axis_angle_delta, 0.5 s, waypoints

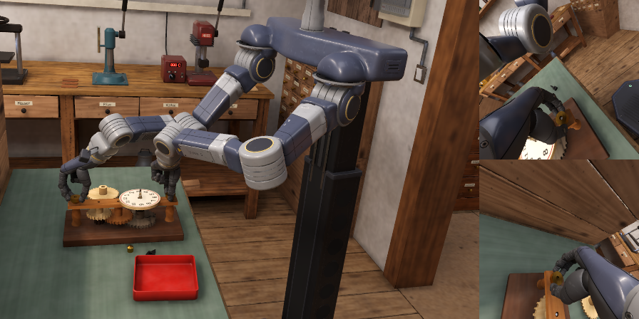R 656 -106 120, 0 -1 -100, 73 -69 0, 21, tips 15 29 124, 24 64 125, 6 65 125, -10 41 63, -21 39 57. L 405 -52 120, 0 0 -100, 26 97 0, 22, tips 14 -29 124, 24 -66 126, 6 -65 125, -10 -40 64, -21 -39 57. Base. Camera 870 1187 777, -44 -81 -38, -89 45 9

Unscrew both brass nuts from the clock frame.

right position: -0.1 0.0 0.1; rotation: 0.01 0.01 1.00 39.5; gripper: 0.6; thumb: 0.0 1.0 -0.3; index: -0.1 -0.7 -0.2; middle: 0.1 -0.5 -0.2; ring: -0.1 0.0 -0.5; little: 0.0 0.0 -0.4
left position: -0.2 0.0 0.0; rotation: 0.01 0.00 1.00 38.7; gripper: 0.6; thumb: 0.2 -1.0 -0.3; index: -0.1 0.6 -0.2; middle: 0.0 0.6 -0.2; ring: 0.0 0.0 -0.5; little: 0.0 -0.1 -0.4
base: 0.0 0.0 0.0
